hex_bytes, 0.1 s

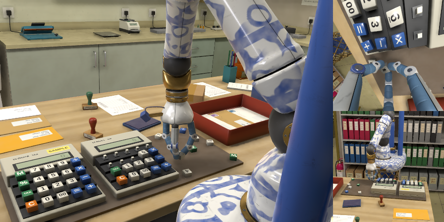R 54 431 809, 7 100 -7, 17 5 98, 13, tips 0 -19 146, 6 3 146, -16 9 146. Base. Camera 487, 2 36 93, 100 -6 0

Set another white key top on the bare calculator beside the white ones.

8008008008048277DFFFF800800800800800800800800800800800800
